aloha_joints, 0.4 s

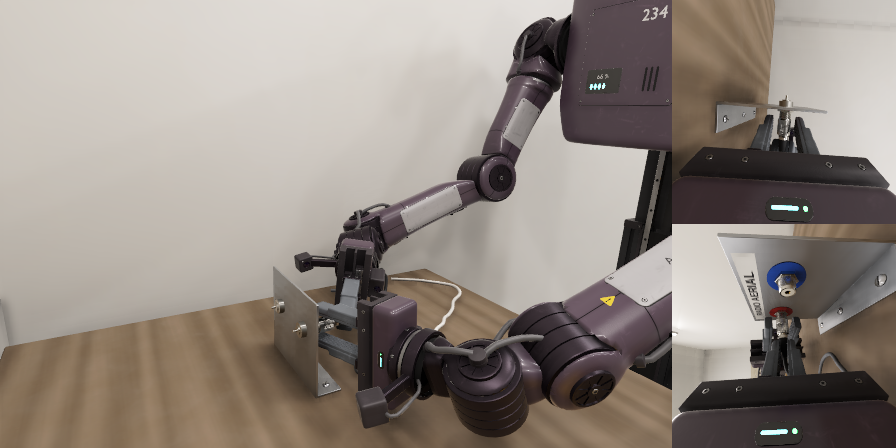R joints 27 -6 9 48 -60 -8 66, 641 40 876, 51 85 -12, 0 -15 -99, 9. L joints 52 22 -85 39 11 52 152, 676 52 875, 40 -91 -7, 1 -8 100, 30. Torso joints 760. Camera 861 511 1133, -38 -89 -25, -92 39 2
[0.904, 0.390, -1.492, 0.674, 0.187, 0.901, 2.649, 0.27, 0.463, -0.113, 0.150, 0.837, -1.047, -0.133, 1.156, 0.08, 0.760]

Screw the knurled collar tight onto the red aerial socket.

[0.897, 0.380, -1.482, 0.656, 0.190, 0.916, 2.649, 0.20, 0.461, -0.115, 0.152, 0.842, -1.042, -0.129, 1.154, 0.00, 0.760]
